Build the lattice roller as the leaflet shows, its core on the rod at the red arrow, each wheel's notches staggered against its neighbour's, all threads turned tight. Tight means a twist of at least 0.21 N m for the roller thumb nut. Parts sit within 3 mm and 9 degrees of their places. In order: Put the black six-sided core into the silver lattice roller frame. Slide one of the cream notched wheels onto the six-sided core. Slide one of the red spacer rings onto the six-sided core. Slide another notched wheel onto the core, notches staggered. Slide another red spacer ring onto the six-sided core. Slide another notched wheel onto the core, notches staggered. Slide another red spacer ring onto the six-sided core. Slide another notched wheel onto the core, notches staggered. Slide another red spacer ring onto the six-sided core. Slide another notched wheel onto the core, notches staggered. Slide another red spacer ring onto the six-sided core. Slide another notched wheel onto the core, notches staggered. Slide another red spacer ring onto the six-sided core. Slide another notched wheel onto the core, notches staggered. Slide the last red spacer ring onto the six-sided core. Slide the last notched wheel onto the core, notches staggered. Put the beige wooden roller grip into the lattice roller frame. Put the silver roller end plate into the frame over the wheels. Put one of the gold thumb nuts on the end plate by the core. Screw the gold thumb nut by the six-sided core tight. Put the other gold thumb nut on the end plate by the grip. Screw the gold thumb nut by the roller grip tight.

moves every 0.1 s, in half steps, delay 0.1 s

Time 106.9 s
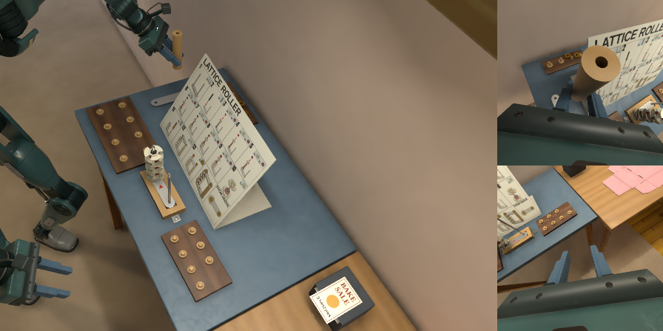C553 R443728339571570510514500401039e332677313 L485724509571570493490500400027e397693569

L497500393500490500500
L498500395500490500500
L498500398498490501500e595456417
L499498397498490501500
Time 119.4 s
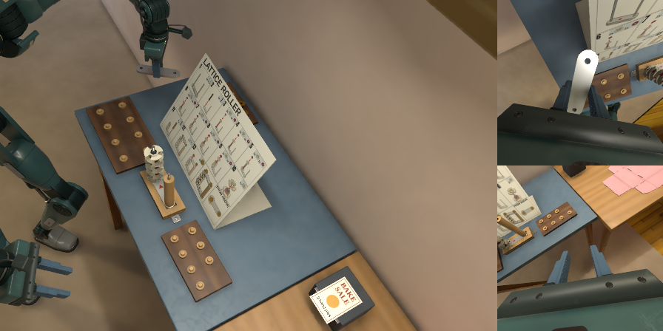C553 R443728339571570510514500401039e332678313 L469732505501600499494500400031e418685558

L499492404500534500500
L499500400498532501500
L499504400498532501500e551478435
L498502398499532498500
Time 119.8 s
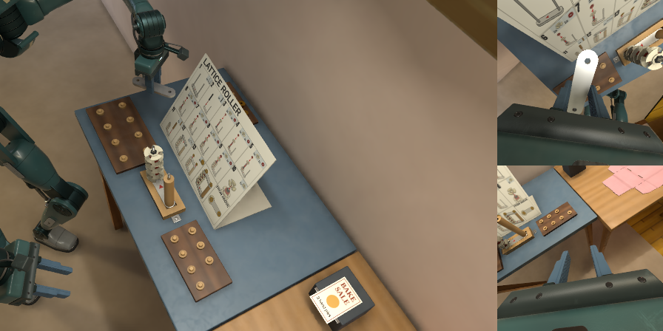C553 R443728339571570510514500401039e332678313 L468729482500600500465500406031e431681546

L498502398499532498500
L498504398500534500500
L499504400500532500500
L499502400497532499500
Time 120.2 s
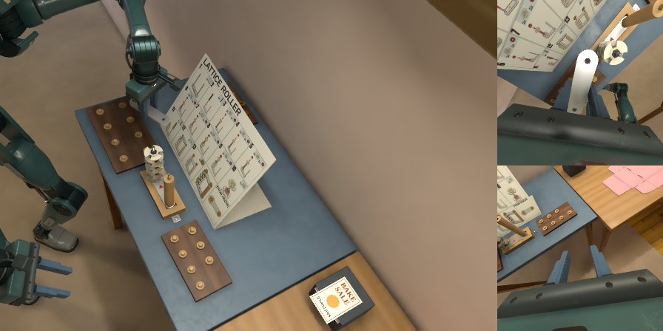C553 R443728339571570510514500401039e333677313 L468729459500600500442500418031e441677529

L498502398497532499500e525494411
L499502400500532500500e519492406
L499504404500532500500e513494407
L499508411499528498500e508504418
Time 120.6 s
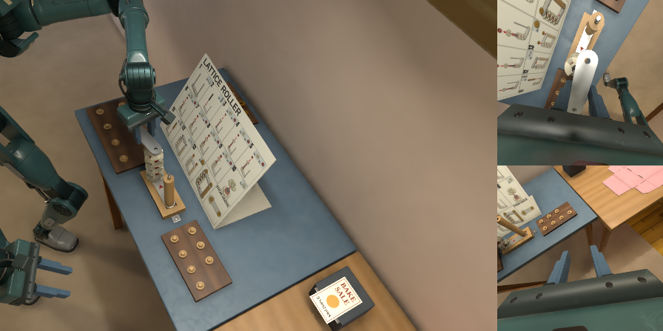C553 R443728339571570510514500401039e332678313 L468730436500600499424500435031e448676508

L499518437499520498500e504510439
L500526462500512500500
L502518485
hold
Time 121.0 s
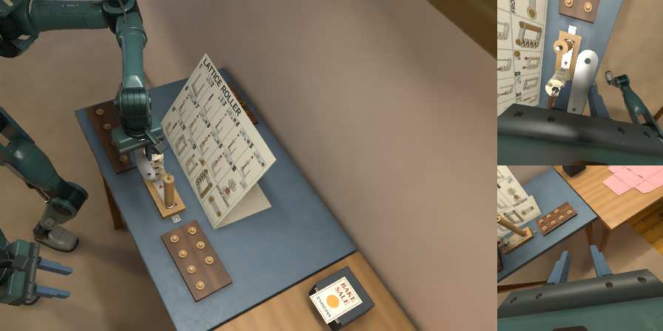C553 R443728339571570510514500401039e332678313 L468734421500600500414500448031e449678494

hold
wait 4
L498498501
hold
hold
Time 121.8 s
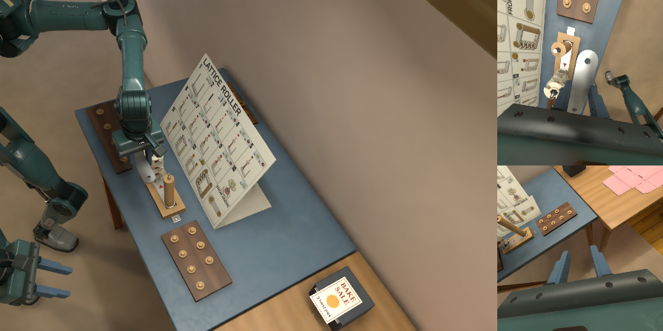C553 R443728339571570510514500401039e332678313 L468734421500600499414500448031e449678494

hold
L518500510
L536500520
L544500525
L544500525
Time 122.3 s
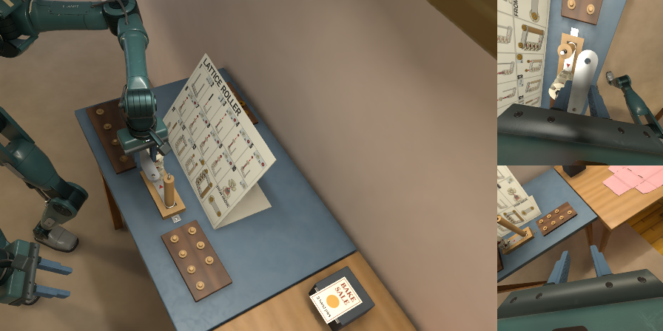C553 R443728339571570510514500401039e332678313 L472734423500600500414500449031e449678495

L533506519500502500500
L523510514
L511514507
L503516501
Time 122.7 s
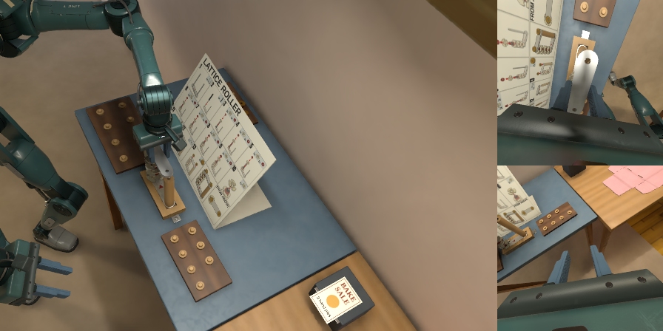C553 R443728339571570510514500401039e332678313 L479736428500600500414500449031e449680497

L500516500
L500512500
L500506500
L500502500
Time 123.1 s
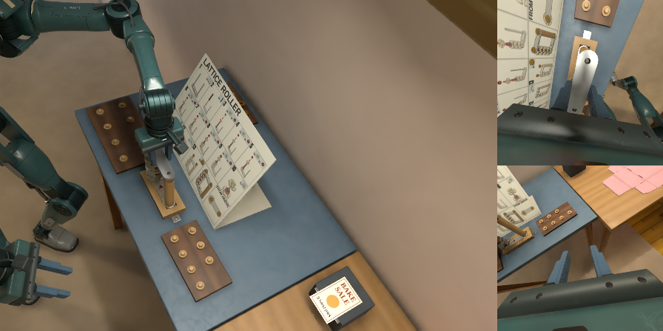C553 R443728339571570510514500401039e332678313 L480739428500600500414500449031e450681497

hold
hold
L500504500
L499510498500498500500
L499516498
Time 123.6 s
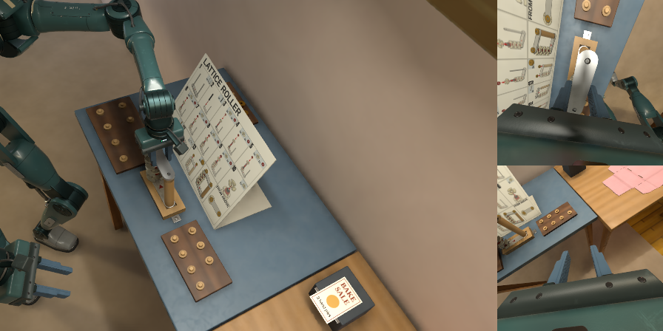C553 R443728339571570510514500401039e332678313 L480740428500600500414500449031e450682497

L500518500
L500514500
hold
hold
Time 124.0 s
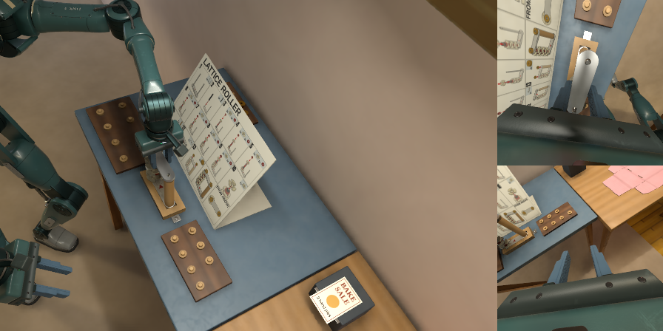C553 R443727339571570510514500401039e332678313 L480742428501600499414500448031e450683497

hold
L502504499
L502502496
L503502498
L503502501
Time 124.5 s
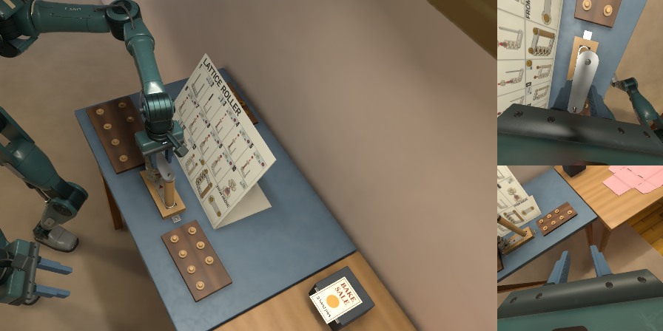C553 R443728339571570510514500401039e332678313 L480742427500600499414500448031e450683496

L502502503
L499502503
L497502502
L496502500
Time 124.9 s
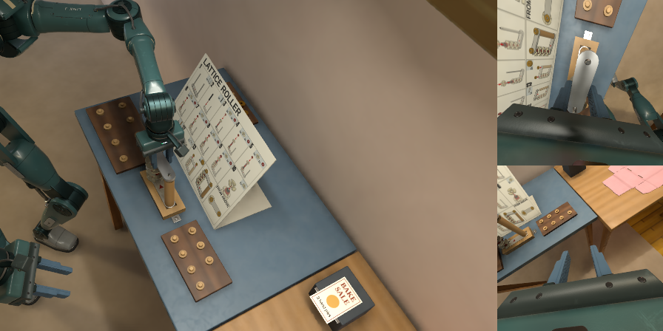C553 R443728339571570510514500401039e332678313 L480742428500600499414500448031e450683497

hold
L497502499
L498502497
L500502496
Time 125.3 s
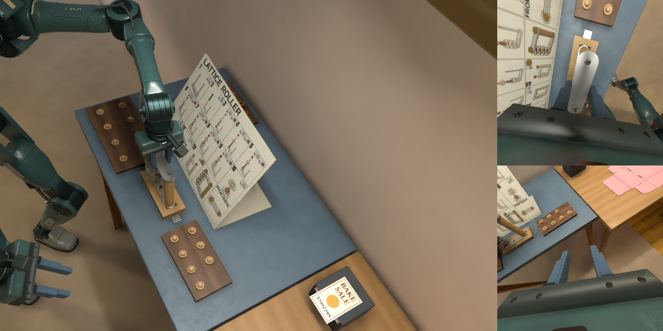C553 R443728339571570510514500401039e332678313 L479742428500600500414500448031e450683497

L502502496
L503502498
hold
L502502499
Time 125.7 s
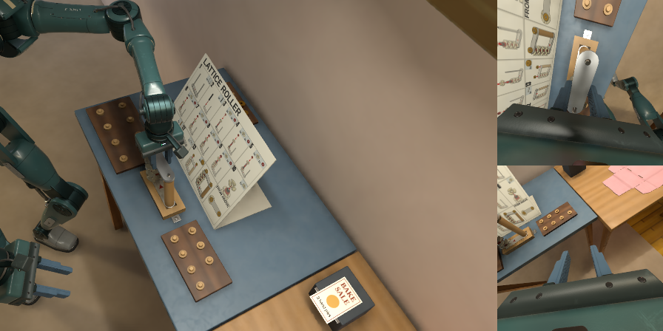C553 R443728339571570510514500401039e332678313 L480742427500600500414500448031e450683496

L500504500
hold
L500504500
hold
L500504500
hold
L500504500499500498513
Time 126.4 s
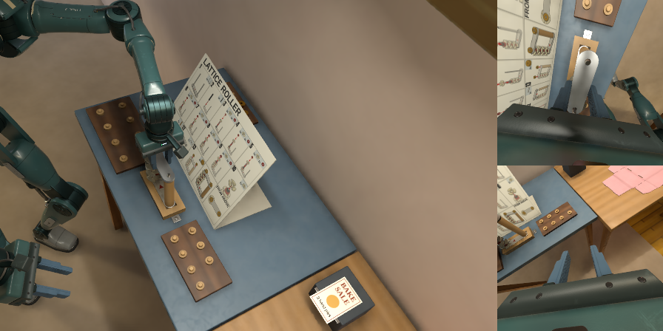C553 R443728339571570510514500401039e332678313 L480742428500600500414500449031e450683496

hold
L500502500498500501500
hold
L501496502
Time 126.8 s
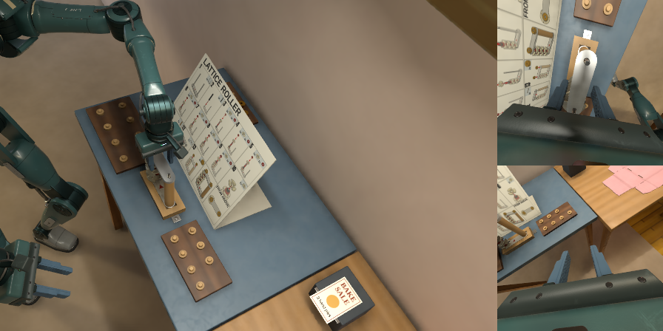C553 R443728339571570510514500401039e332678313 L480743427500600500414499449044e450683496

L500478500
L501456502499500498500
L500448519496498498500
L497456540493496497500
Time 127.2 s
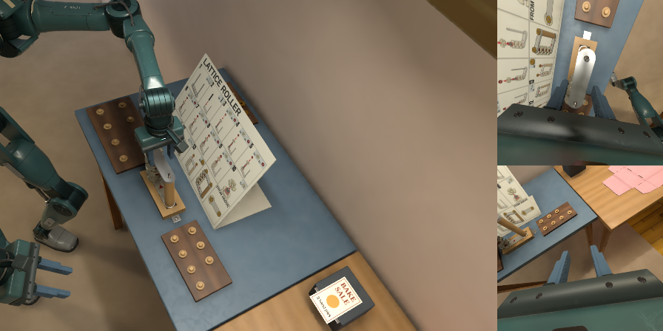C553 R443728339571570510514500401039e332678313 L480737428500600499414500448044e450681497

L493476568489492493500
L492496590485488491500
L491504600484488489500
L491504600484488489500
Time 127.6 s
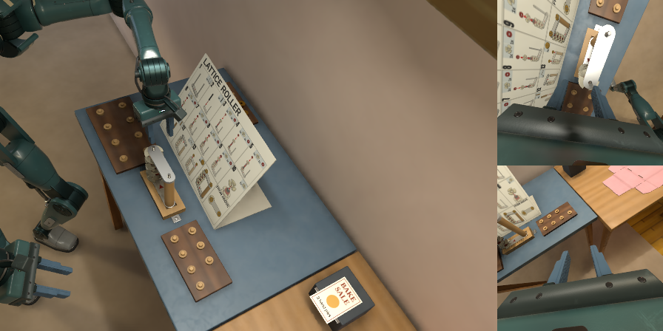C553 R443728339571570510514500401039e332678313 L478732442506599491417500444044e447679516

L491504600484488489500e444512618
L491506600484490489500
L491504600484490489500
L491504600485488488500
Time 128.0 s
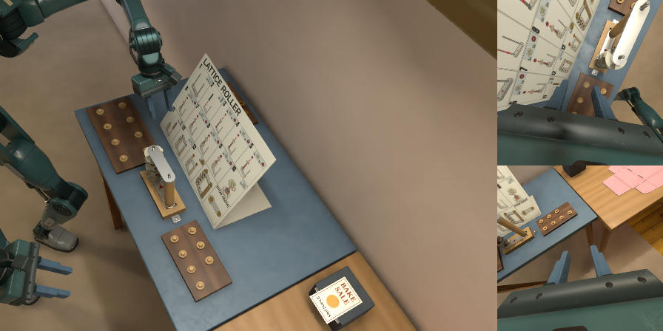C553 R443728339571570510514500401039e332678313 L476733467518596478423500436044e434683543

L491504600485488488500
L492506601485488488500
L500508602486488485500
L509510598485486483500
